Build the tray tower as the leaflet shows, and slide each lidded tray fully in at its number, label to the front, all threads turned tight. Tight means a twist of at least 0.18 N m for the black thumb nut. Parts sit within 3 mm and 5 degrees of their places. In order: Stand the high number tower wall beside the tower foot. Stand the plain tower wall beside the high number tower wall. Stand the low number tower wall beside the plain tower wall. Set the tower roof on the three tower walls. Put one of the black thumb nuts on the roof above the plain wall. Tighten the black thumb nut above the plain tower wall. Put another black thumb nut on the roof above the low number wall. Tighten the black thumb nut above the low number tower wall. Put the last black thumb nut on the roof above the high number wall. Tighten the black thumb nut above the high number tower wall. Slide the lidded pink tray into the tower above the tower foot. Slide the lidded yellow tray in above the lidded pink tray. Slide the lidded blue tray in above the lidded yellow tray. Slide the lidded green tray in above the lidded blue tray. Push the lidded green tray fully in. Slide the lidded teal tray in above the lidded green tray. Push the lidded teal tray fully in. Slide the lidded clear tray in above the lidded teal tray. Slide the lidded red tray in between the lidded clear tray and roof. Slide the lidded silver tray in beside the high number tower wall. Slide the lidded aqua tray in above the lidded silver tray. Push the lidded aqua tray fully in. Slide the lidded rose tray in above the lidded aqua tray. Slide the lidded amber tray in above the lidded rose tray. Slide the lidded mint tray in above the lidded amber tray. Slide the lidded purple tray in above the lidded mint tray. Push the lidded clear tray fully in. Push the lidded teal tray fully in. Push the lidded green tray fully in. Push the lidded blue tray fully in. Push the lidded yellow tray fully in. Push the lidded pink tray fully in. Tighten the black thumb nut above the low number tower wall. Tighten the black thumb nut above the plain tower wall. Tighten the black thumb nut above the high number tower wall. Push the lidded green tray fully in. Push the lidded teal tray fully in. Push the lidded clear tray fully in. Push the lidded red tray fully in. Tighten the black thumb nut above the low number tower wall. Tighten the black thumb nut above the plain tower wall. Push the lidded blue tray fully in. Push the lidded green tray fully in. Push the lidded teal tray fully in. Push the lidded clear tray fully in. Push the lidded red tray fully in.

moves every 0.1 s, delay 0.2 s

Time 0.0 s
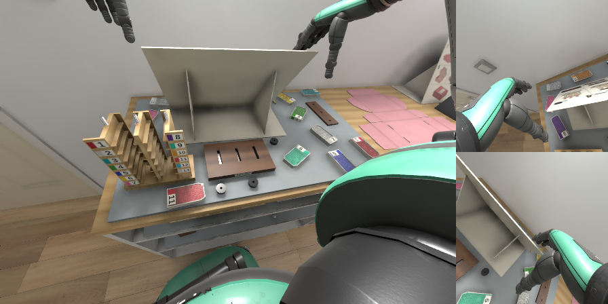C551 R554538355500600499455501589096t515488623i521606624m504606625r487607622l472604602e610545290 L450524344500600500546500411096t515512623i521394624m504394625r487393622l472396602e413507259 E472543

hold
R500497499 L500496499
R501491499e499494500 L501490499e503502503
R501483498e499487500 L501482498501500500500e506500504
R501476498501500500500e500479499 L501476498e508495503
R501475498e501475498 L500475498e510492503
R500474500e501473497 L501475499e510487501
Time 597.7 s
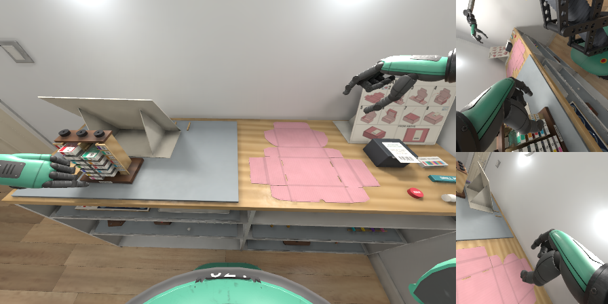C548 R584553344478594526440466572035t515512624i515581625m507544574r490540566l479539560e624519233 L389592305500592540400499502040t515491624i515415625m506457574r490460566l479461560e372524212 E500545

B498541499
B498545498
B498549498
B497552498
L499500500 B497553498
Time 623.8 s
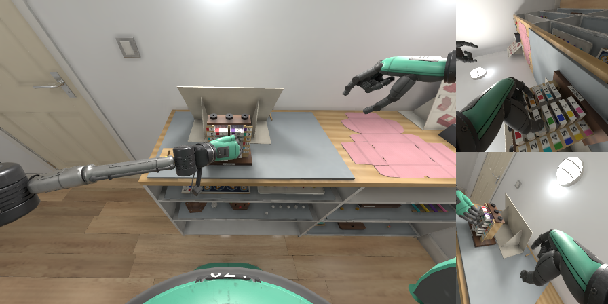C547 R584553344478594526440466572035t515512624i515581625m507544574r490540566l479539560e625520233 L498601351502550587400500502038t515490624i515417625m507457574r490460566l479461560e396561282 E500545

L500500496
L500505492
L500509489
L500512493
L500513499
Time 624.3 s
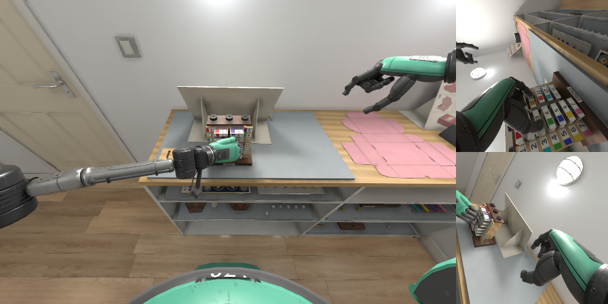C548 R584553344478594526440466572035t515512624i515581625m507544574r490540566l479539560e625519233 L498602348502550587400500502038t515490624i515417625m507457574r490460566l479461560e395562280 E500545

L500510504
L500504506
L500501507
L500499507
L500499506
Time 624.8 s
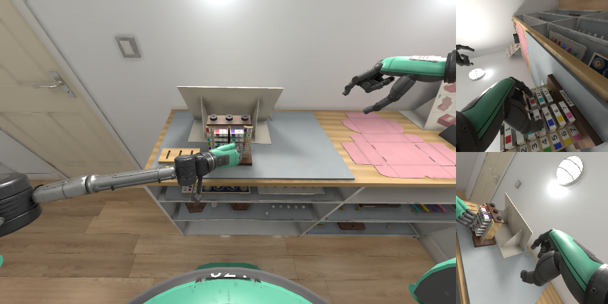C548 R584553344478594526440466572035t515512624i515581625m507544574r490540566l479539560e625519233 L498608348502550587400500502038t515490624i515416625m507457574r490460566l479461560e396565279 E500545

L500500505
L499500505
hold
L500500502
L500501500
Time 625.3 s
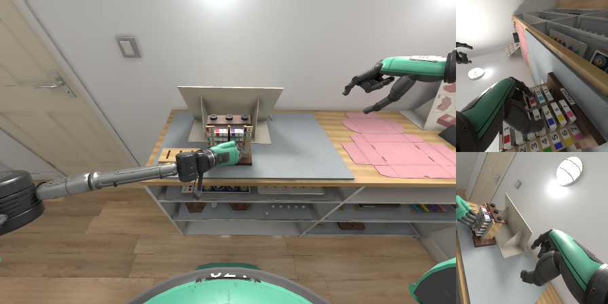C547 R584553344478594527440466572035t515512624i515581625m507544574r490540566l479539560e625520233 L498607351502550586400500502038t516490624i515417625m507457574r490460566l479461560e397565280 E500545

L500501498
L499501497
L499504494
L500509492
L500512495
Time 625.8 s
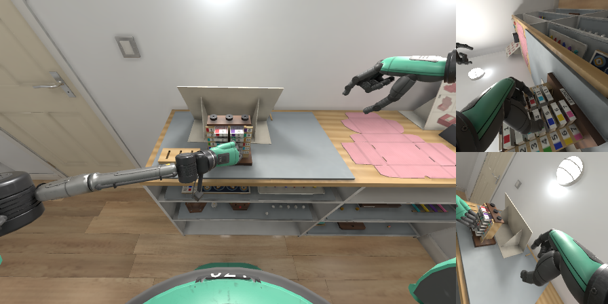C548 R584553344478594526440466572035t515512624i515581625m507544574r490540566l479539560e625519233 L498608350502550587400500502038t515490624i515417625m507457574r490460566l479461560e397565279 E500545

L500513500
L500509505
L501504508
L500500508
L500499506
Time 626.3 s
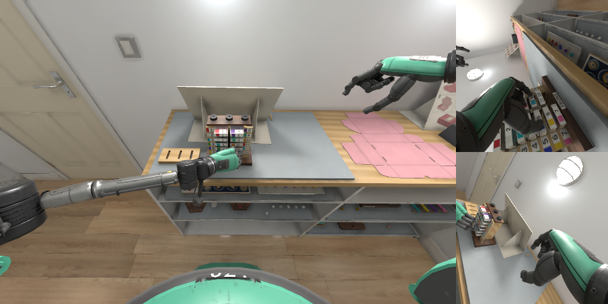C548 R584553344478594526440466572035t515512624i515581625m507544574r490540566l479539560e625519233 L498613349502550586400500502038t515490624i515416625m507457574r490460566l479461560e397569278 E500545

hold
hold
L499501503
L499501501e499497502
L499500499
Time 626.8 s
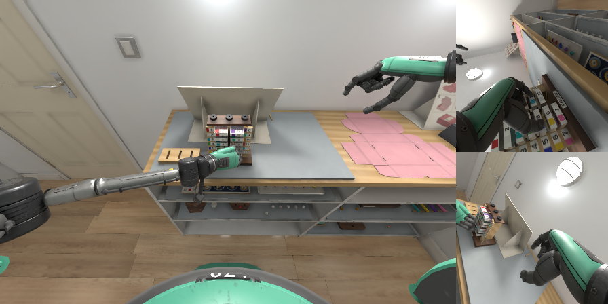C547 R584553344478594527440466572035t515512624i515581625m507544574r490540566l479539560e625520233 L498613351502550586400500502038t517490624i515416625m507457574r490460566l479461560e398569279 E500545

L499501497t498500500
L499504495
L500509494
L500512496t501500500
L500513500
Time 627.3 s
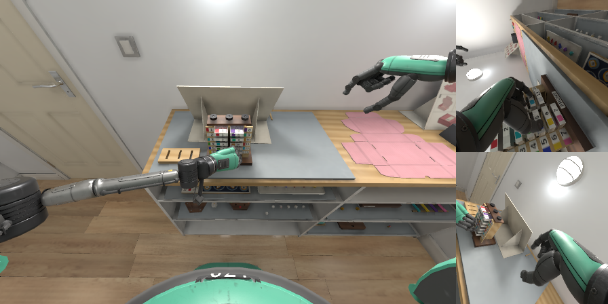C548 R584553344478594526440466572035t515512624i515581625m507544574r490540566l479539560e625519233 L498614349502550587400500502038t514489624i515416625m507457574r490460566l479461560e397568278 E500545

L500510504
L500504507
L500500507
L500499505
hold
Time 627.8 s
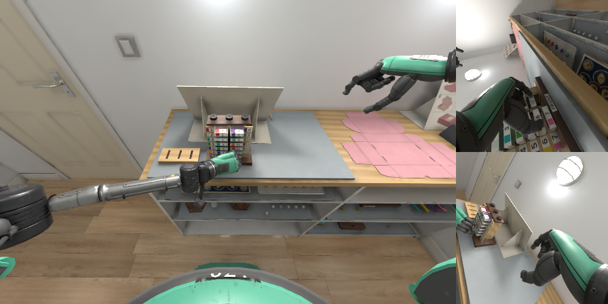C548 R584553344478594526440466572035t515512624i515581625m507544574r490540566l479539560e625519233 L498619350502550587400500502038t515489624i515416625m507457574r490460566l479461560e399571277 E500545

Lt498500500
L500501502t497500500
L499501501
L499500499
L499500497t497500500
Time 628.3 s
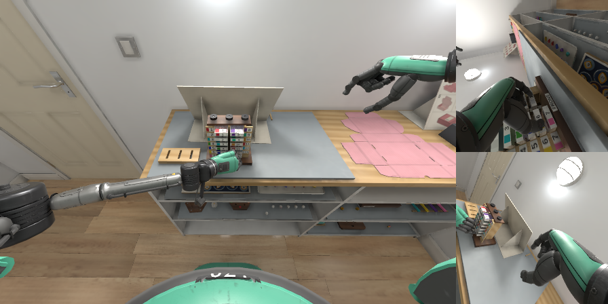C548 R584553344478594526440466572035t515512624i515581625m507544574r490540566l479539560e625519233 L498619350502550586400500502038t516490624i515416625m507457574r490460566l479461560e399571278 E500545

L500503496
L500506495t500500501
L500505497t501500500
hold
Lt501500500
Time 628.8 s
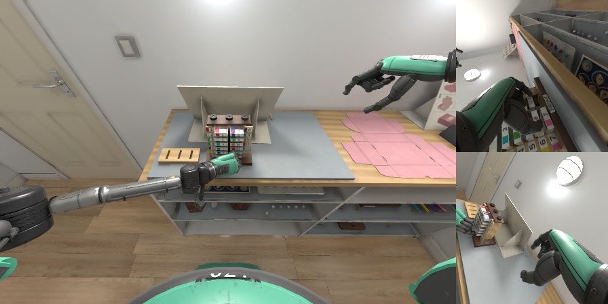C548 R584553344478594526440466572035t515512624i515581625m507544574r490540566l479539560e625519233 L498621348502550586400500502038t513490624i515416625m507457574r490460566l479461560e399572276 E500545

hold
L500501499
L500506500
L500510502
L500508504
L500504505
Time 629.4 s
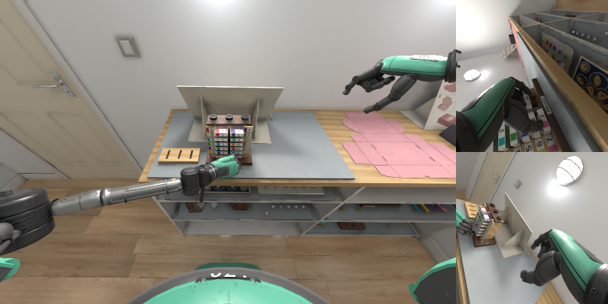C548 R584553344478594526440466572035t515512624i515581625m507544574r490540566l479539560e625519233 L498623348502550586400500502038t515490625i515416625m507457574r490460566l479461560e399573276 E500545

L500501505
L500500505
L499500505
Lt499499500
L499500503
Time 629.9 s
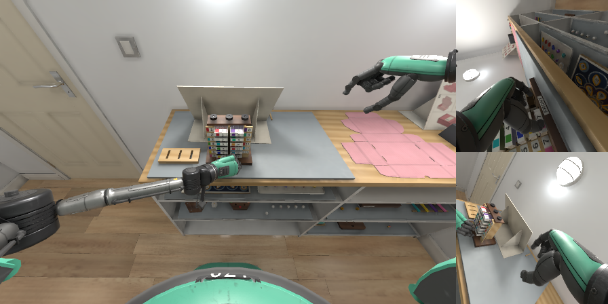C547 R584553344478594527440466572035t515512624i515581625m507544574r490540566l479539560e625519233 L498625350502550586400500502039t516491625i515416625m507457574r490460566l479461560e400575276 E500545

L499501501t498499500
L500501499
L500500497
L500497493
L499494488
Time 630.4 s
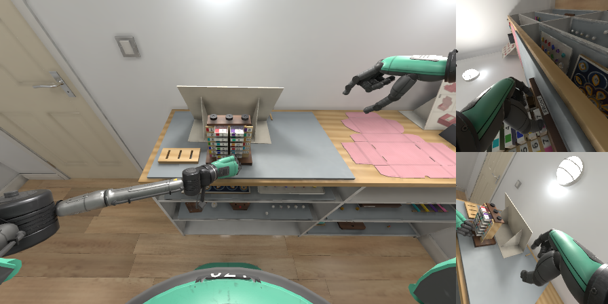C548 R584553344478594526440466572035t515512624i515581625m507544574r490540566l479539560e625519233 L498625350502550587400500502038t515490625i515416625m507457574r490460566l479461560e400575276 E500545

L499491484
L500489483
L500490485
L500493489t501500500
L500496495
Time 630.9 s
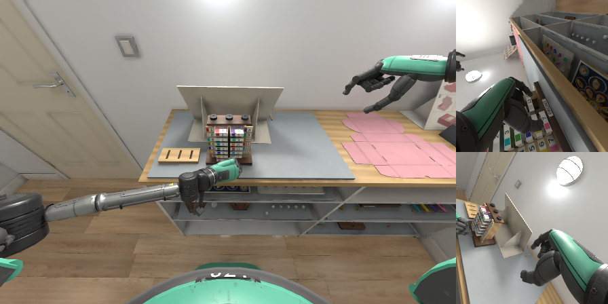C548 R584553344478594526440466572035t515512624i515581625m507544574r490540566l479539560e625519233 L498621343502550587400500502038t514489625i515416625m507457574r490460566l479461560e398574274 E500545

hold
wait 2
Lt500501500i501499500m500500501
Lt500506501i502493501m499499512
Lt500514500i505488501m498485535
Lt500519499i506482499m499463547
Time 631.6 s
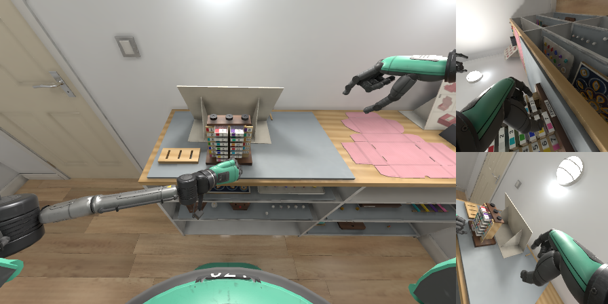C548 R584553344478594526440466572035t515512624i515581625m507544574r490540566l479539560e625519233 L498619341502550586400500502038t515489625i515416625m507457574r490460566l479461560e396573273 E500545

Lt500517498i506488499m501442538
Li504490498m502456518
Lm501472502
Lm500488498
Lm500493499
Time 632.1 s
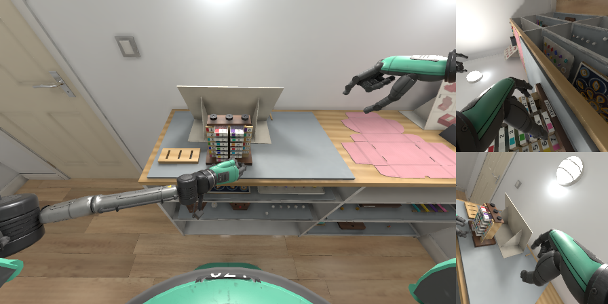C548 R584553344478594526440466572035t515512624i515581625m507544574r490540566l479539560e625519233 L498619341502550587400500502095t515511623i523397625m506405627r490460566l479461560e396573273 E500545

hold
hold
L500493497498498500500t500498501i500502501m500502500
L500485494496495500500t500493501i500506501m500503500
L501472491492491499500t500492501i500508501m500505500e501487512
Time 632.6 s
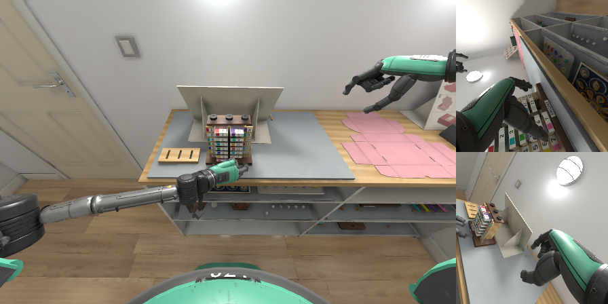C548 R584553344478594526440466572035t515512624i515581625m507544574r490540566l479539560e625519233 L498619341502550587400500502096t515512623i523394624m506393625r490460566l479461560e396573273 E500545

L502461487488488499500i501508500m500507500
L502451483485485498500t500491501i501510500m500512500
L502446481483483497500t500491500i500506500m500512500
L500443482483482497500i500509500m500512500
L499443486483481496500t500496498i500512500m500512500
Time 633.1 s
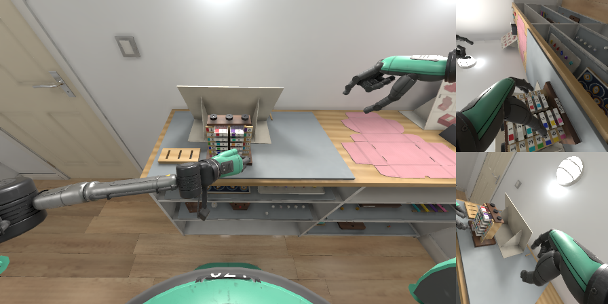C548 R584553344478594526440466572035t515512624i515581625m507544574r490540566l479539560e625519233 L498603334489564576401501484084t515503625i524405625m506402625r490460566l479461560e397567279 E500545

L497444494484481494500t499492500i500512500m500512500
L494446505484481493500t499487500i500512500m500512500e519479522
L490453520484481492500t500488500i500505500m500505500e514479517
L488463533485482491500t500495500i500501500e510484512
L485476545486482489500t500497500i500504500m500504500r500500499
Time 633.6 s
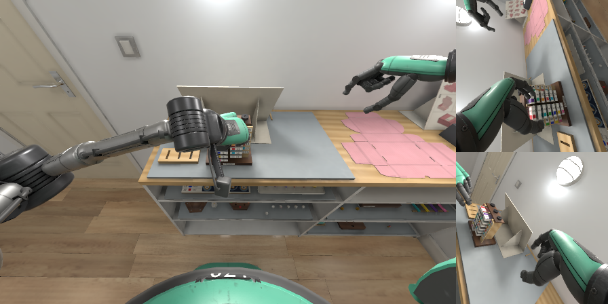C548 R584553344478594526440466572035t515512624i515581625m507544574r490540566l479539560e625519233 L496572330475587543414500449049t515487624i524423625m506423625r490460566l479461560e408557293 E500545

L483487553487481488500t500500501i500502500m500502500r499500500
L482497556488481488500t500499500i500501500m500501500r499500500
L484505555490482488500t501490498i499504499m500504499r500500499l500500499
L486512546492484488500t500497500i499500500m500501500r501500500l500499500
L489517535494486489500t500499500i500499500m501500500l500500501
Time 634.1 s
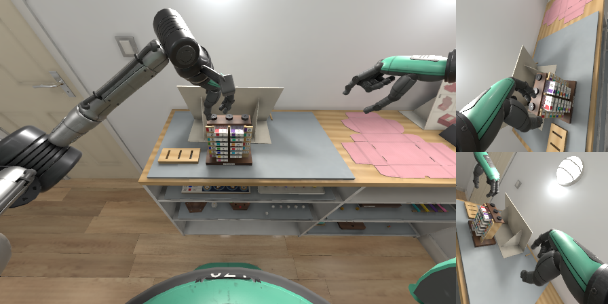C548 R584553344478594526440466572035t515512624i515581625m507544574r490540566l479539560e625519233 L489564351484598514434499425042t515483625i524426625m506426625r490460566l479461560e412554295 E500545

L492518521496489492500i501498501m500498501l500500501
L496514510498493495500i501499500m500499500
L499507503
hold
L500501500500500500500
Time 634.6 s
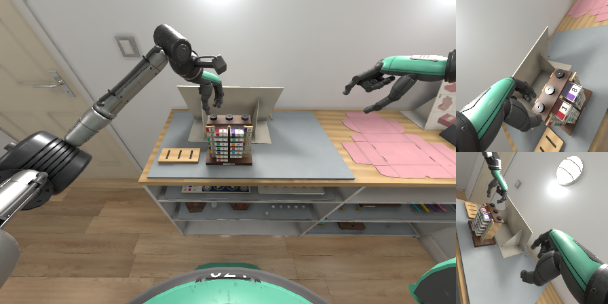C548 R584553344478594526440466572035t515512624i515581625m507544574r490540566l479539560e625519233 L485571367499600500452499412039t515480624i524426626m506426625r491460566l479461560e415557295 E500545

hold
hold
L500504502t500499500i500502500m500501500
L500508505t500494500m500502500l500500499
L499513505t500499500m500501500
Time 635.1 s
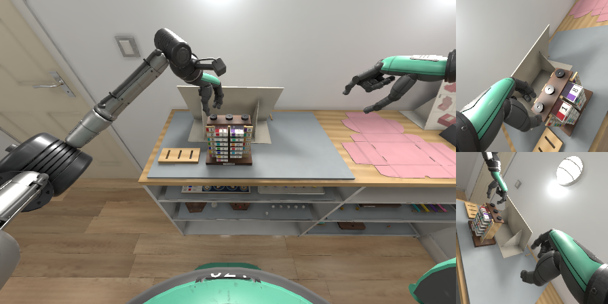C548 R584553344478594526440466572035t515512624i515581625m507544574r490540566l479539560e625519233 L484572367500600500453500412039t515480624i524426625m506426625r491460566l479461560e414558295 E500545

L499516503
L500515501t500502500
L500510500
L500504500
L500501500
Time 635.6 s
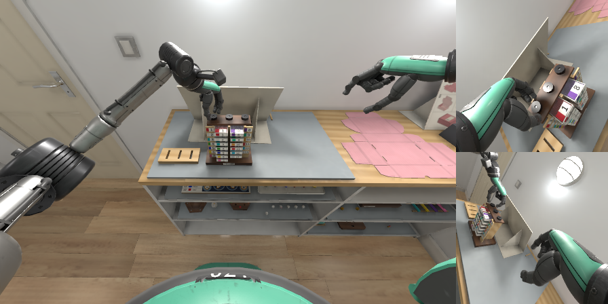C548 R584553344478594526440466572035t515512624i515581625m507544574r490540566l479539560e625519233 L484579369500600500453499412036t515479624i524428625m506428625r491460566l478461559e415561294 E500545

hold
hold
L501500500t500495500i500505500m500505500
hold
Lt500495500i500505500m500505500
L500500500500501500500t500495500i500505500m500505500
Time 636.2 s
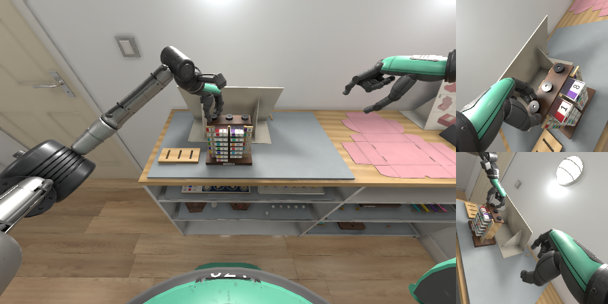C548 R584553344478594526440466572035t515512624i515581625m507544574r490540566l479539560e625519233 L485580369500600500453500412031t515476624i524430625m506430625r491460566l478461559e415561294 E500545

L500499500500510500500t500496500i500505500m500505500
L500499500500519500500t500498500i500505500m500505500
L500500500500522500500t500501500i500505500m500505500
L500500500500523500500i500503500m500499500
L499500500500522500500t499488497i499504499m500504498r499500499
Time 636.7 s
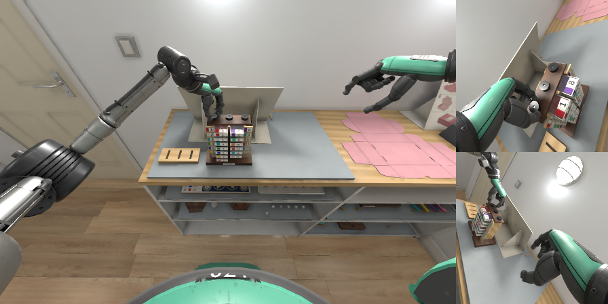C548 R584553344478594526440466572035t515512624i515581625m507544574r490540566l479539560e625519233 L485580369500600500438500422021t516473625i524437626m506437626r491460566l478461559e414561294 E500545

L499500499500518499500t501476493i498508497m500507496r500500497l501500498
L500499499500511499500t502470489i497513495m499512495
Lt501480494i498511496m500508497r500500497l501499497
Lm500508497r500500497
Lt500482494m500507497l500500498
